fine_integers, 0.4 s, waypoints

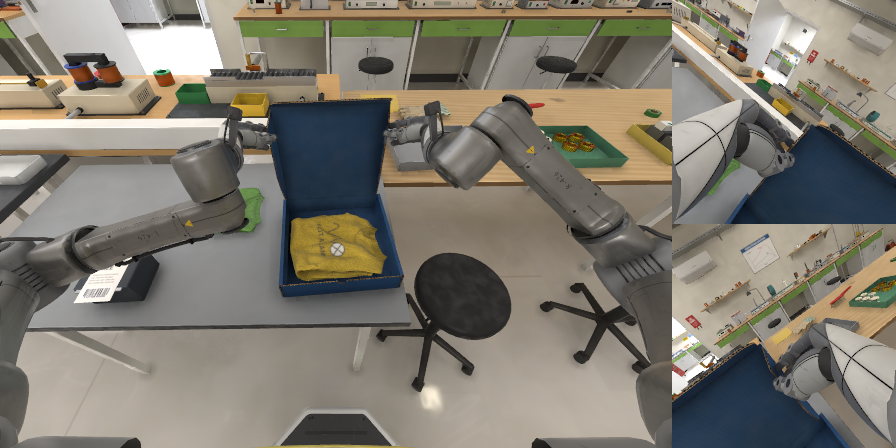R 693 -126 303, 59 69 -41, 76 -65 0, 7, tips 17 41 134, 25 69 139, 6 59 135, -11 54 129. L 677 154 301, 68 -60 -42, -66 -75 0, 7, tips 17 -41 134, 27 -66 138, 5 -61 136, -11 -55 130. Base. Head 0 49. Camera 133 0 623, 66 0 -75, 0 -100 0
69319,-12623,30252,-21069,-9720,-13569,671,1698,4100,13406,2493,6853,13853,601,5930,13521,-1144,5383,12911,67715,15432,30093,22179,-8323,14143,705,1692,-4066,13402,2690,-6632,13805,545,-6149,13567,-1129,-5520,13031,0,0,0,13,8503

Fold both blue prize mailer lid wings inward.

68529,-11986,30105,-19590,-11170,-12839,1378,1571,3500,13396,2399,6422,13370,602,6666,13473,-1145,6568,13055,67021,14756,30111,20723,-9881,13495,1616,1556,-3349,13376,2434,-6622,13303,642,-6896,13388,-1131,-6673,13124,0,-9,0,18,8505
